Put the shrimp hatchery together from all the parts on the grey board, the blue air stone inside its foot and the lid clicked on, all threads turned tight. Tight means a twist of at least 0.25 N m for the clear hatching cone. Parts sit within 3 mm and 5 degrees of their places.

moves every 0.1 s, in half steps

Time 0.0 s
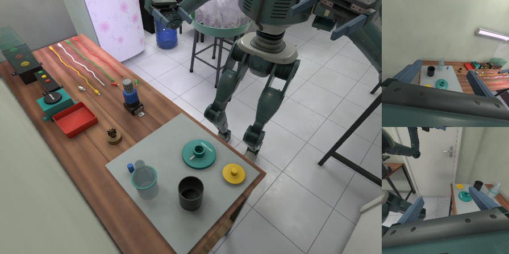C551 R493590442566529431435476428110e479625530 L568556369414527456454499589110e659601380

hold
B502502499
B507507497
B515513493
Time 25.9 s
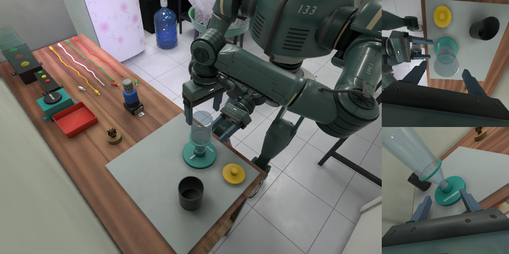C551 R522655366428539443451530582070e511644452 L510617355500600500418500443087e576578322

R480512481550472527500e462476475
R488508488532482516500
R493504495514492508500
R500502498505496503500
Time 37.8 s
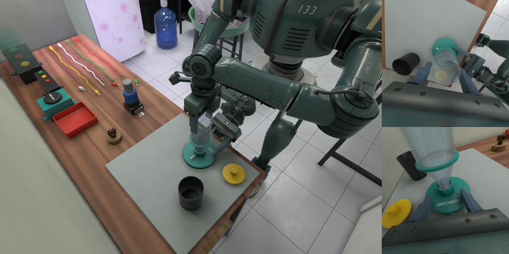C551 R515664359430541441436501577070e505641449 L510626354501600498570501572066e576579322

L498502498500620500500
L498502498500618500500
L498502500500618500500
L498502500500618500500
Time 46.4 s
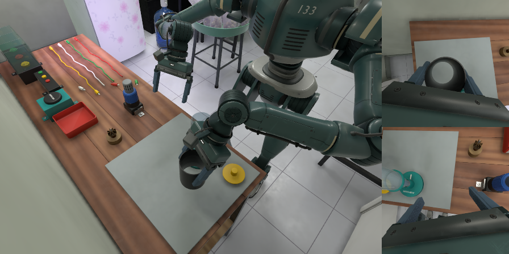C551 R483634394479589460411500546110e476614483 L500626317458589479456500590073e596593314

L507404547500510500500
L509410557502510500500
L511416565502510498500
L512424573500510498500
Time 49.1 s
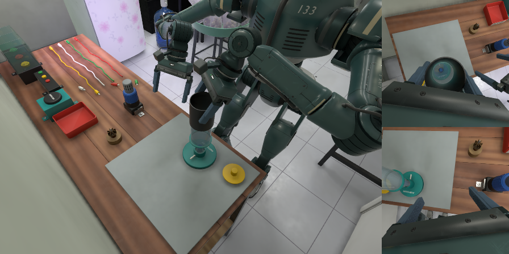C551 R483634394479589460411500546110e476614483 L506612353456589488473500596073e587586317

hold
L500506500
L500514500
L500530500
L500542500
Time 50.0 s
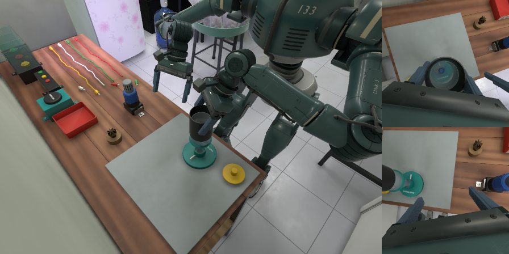C551 R483634394479589460411500546110e476614483 L506626353456589488473500596073e590594317

L502538500
L500526500
L500516500
L500508500
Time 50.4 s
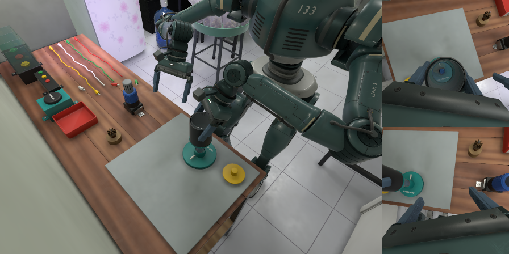C551 R483633394479589460411500546110e476614483 L506632353456589487473500596073e591597318

hold
hold
L500504500502500500510
L500504500502500500507
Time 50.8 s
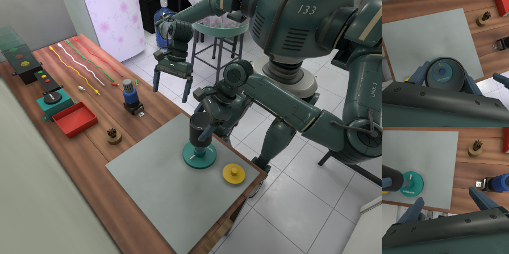C551 R483633394479589460411500546110e476614483 L506633353456589487473501596075e591597318

hold
hold
L502496502500500500512
L504488501e501488496
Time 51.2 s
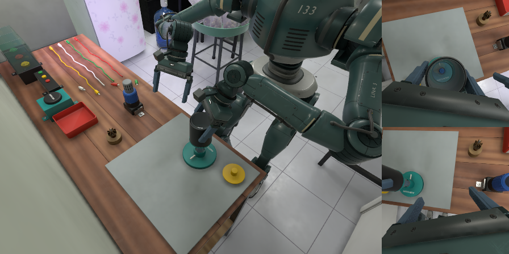C551 R483634394479589460411500546110e476614483 L507633353456589488473500596085e591597318

L511476502
L519460504
L531448504
L538436499500496500500
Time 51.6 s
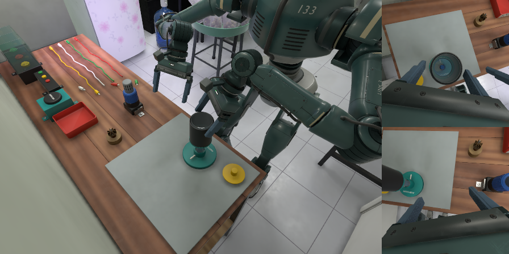C551 R483634394479589460411500546110e476614483 L511624354456589488473500596092e592593316

L550442486500494498460
L561456470501492496460
L571486458501488494460
L578518452501486494468
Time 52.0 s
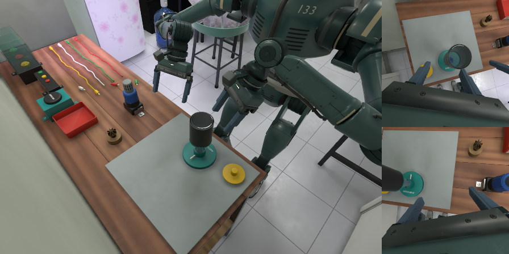C551 R483634394479589460411500546110e476614483 L522616349458590486467500595071e601588312

L576550453501486496500
L567574456503486495500
L552592465503486493500
L540604474503484493500
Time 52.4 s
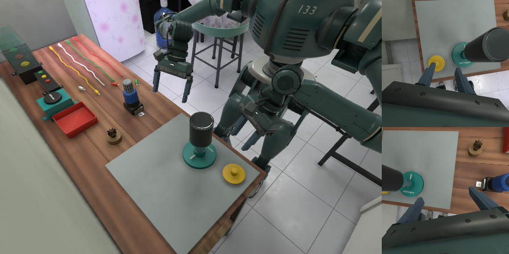C551 R483633394479589460411500546110e476614483 L538633340464592483457500590048e619594310

L529602482501486496500e540532508
L520594490502488498500
L511574494502490498500
L506552497502492498500
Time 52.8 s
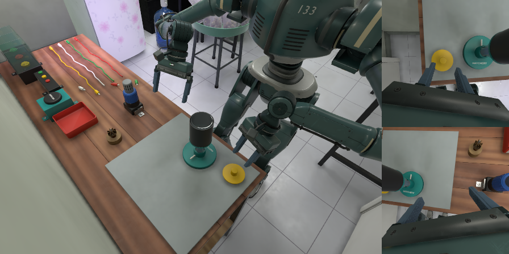C551 R483633394479589460411500546110e476614483 L541651337467593481449500586048e626601312

L502528500
hold
hold
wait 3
L498498498
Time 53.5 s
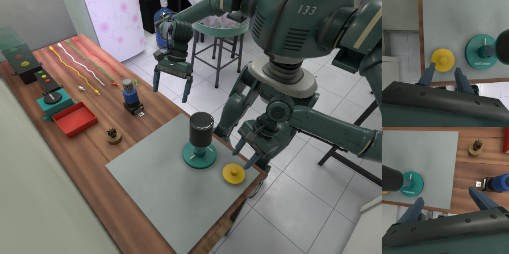C551 R483633394479589460411500546110e476614483 L542653337468593481449500586048e626603313

hold
hold
hold
L498508498
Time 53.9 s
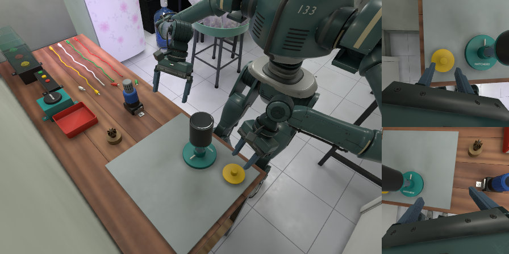C551 R483633394479589460411500546110e476614483 L541653337467593481449500586048e626602313

L495516493
L491530487
L487538484
L487544486
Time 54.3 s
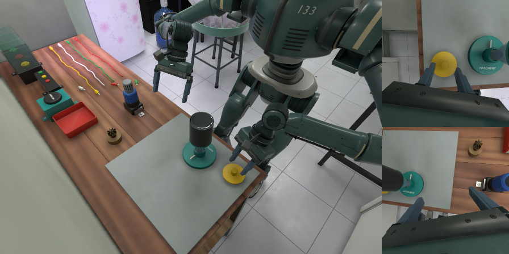C551 R483633394479589460411500546110e476614483 L539660335468593481449500586048e625604314

L486540489500500500461
L491528494
L495516497
L498508498
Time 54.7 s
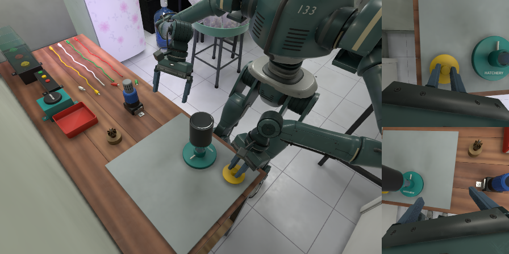C551 R483633394479589460411500546110e476614483 L538665333468593481449500586022e624607315

hold
hold
hold
L500494498
L500482498
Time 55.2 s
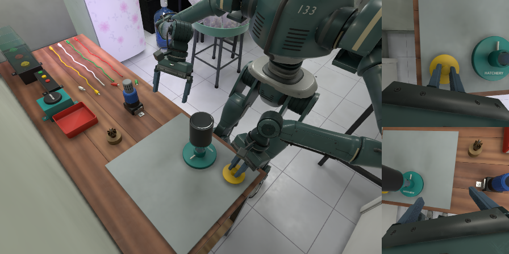C551 R483634394479589460411500546110e476614483 L538664333468593481449500586021e624607315

L500458498500502500500
L500434500500506500500
L500410500500510500500e497456484
L498392500500512500500e496444480
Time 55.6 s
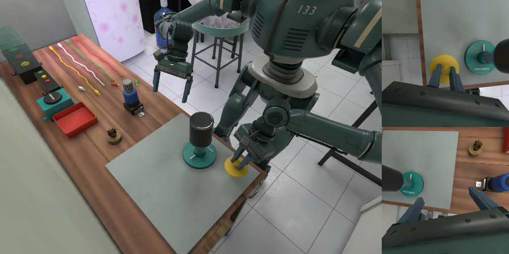C551 R483633394479589460411500546110e476614483 L537649333467593482453500588021e624601312

L498382502500512500500
L497384505500514498500
L489384508500514498500
L478390514500514500500
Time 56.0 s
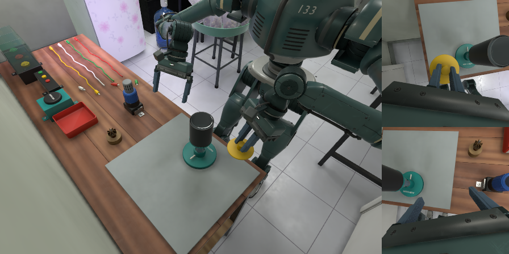C551 R483634394479589460411500546110e476614483 L536624335466593486461500592021e621590309

L463408528500514500500
L448430539500514500500
L438460547500512500500
L438486547500510500500
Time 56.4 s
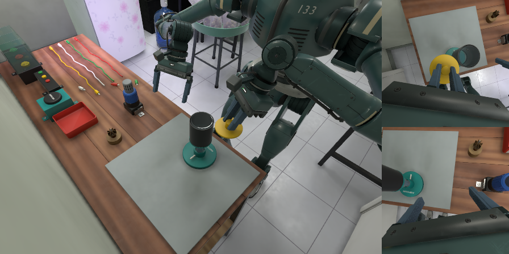C551 R483634394479589460411500546110e476614483 L527612341465593489470500595021e607584310

L454506535500506500500
L472510522500504502500
L488508511
hold
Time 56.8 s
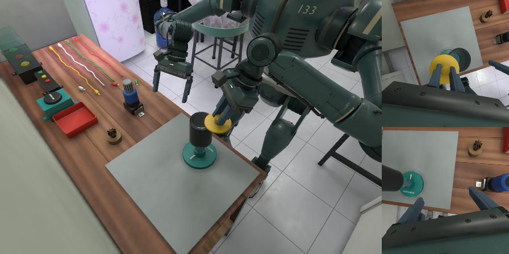C551 R483633394479589460411500546110e476614483 L520613347464593490473500596021e599585312

hold
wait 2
L493500503
L486500511
L472502522
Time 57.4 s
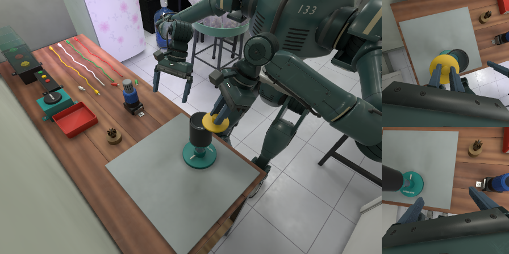C551 R483634394479589460411500546110e476614483 L518614348464593490473500596021e597585312

L463504528
L459508528
L464512525
L477518517
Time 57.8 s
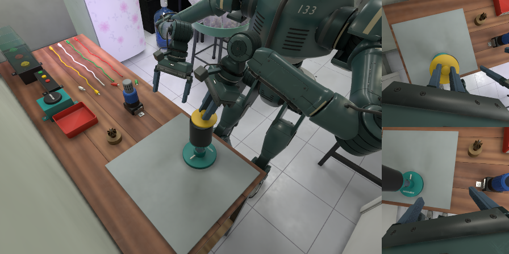C551 R483634394479589460411500546110e476614483 L510616354464593490473500596021e588585316

L490524510
L496530503
L500532502
L502538500
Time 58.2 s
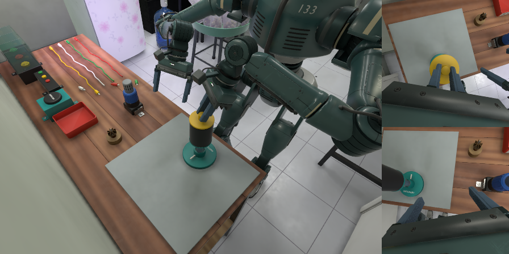C551 R483633394479589459411500546110e476613483 L509619354462592489473500596021e588587317

R498502498 L502550500
L502552500
L502548500
L502546500
L502542500
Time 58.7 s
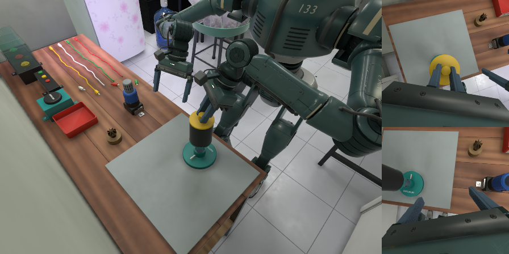C551 R483633394479589459411500546110e476614483 L509620354461591488473501596021e588588317

L502532500
L502522500
L500508500
L500496500
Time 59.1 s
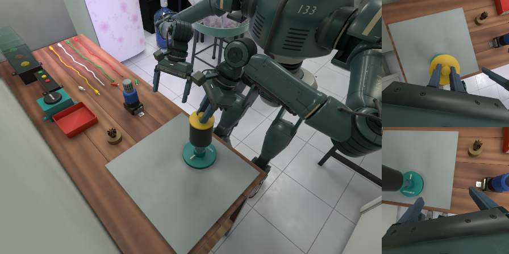C551 R483634394479589460411500546110e476614483 L509620354463592489473501596021e588588317

L500490500
L500486500
L500486500
hold
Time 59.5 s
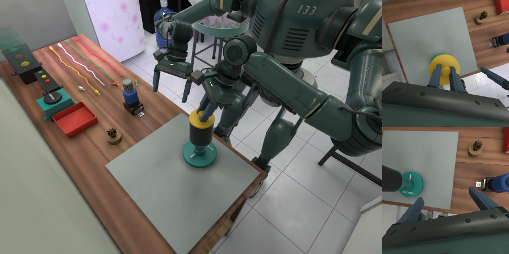C551 R483633394479589460411500546110e476614483 L509618354464593490473500596021e587587317

hold
hold
L502498502
L502500502
L502504500
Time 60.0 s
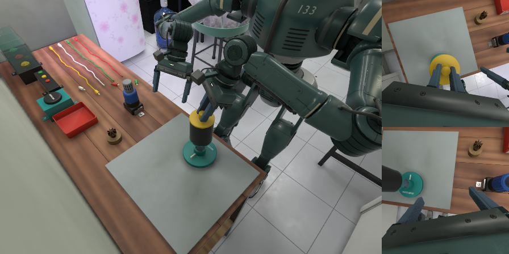C551 R483633394479589460411500546110e476614483 L509619354464593490473500596021e587587317

L500506500
L500504500
L500502500500500500510
L500500500500500500508
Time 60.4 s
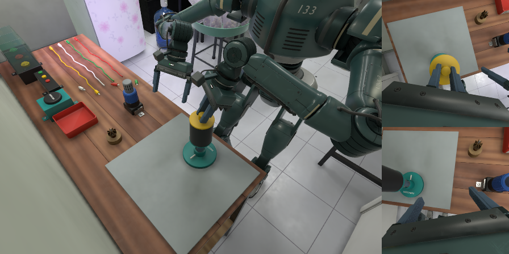C551 R483633394479589460411500546110e476614483 L509620354464593490473500596027e587588317

hold
hold
L500500500500500500532
L502496502
L507488503
